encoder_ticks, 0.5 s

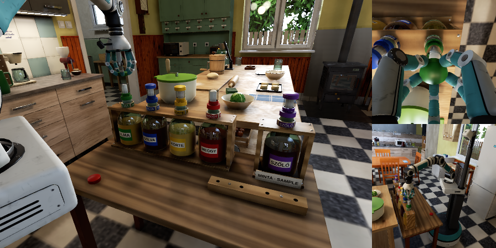R joints -41 44 59 0 76 -15, 572 447 359, 1 0 -100, 56 83 0, 38, tips 0 -28 145, 26 -9 145, 16 22 146, -16 22 146, -27 -8 145. Torso joints 693. Base. Camera 117 -390 491, 65 65 -40, 69 -72 -3
1580,2548,2724,2046,2916,1879,38,0,-28,145,26,-9,145,16,22,146,-16,22,146,-27,-8,145,693,0,0,2048

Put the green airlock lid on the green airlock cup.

1579,2563,2760,2046,2865,1880,24,0,10,116,-22,7,99,-15,-20,96,15,-20,96,21,7,101,693,0,0,2048
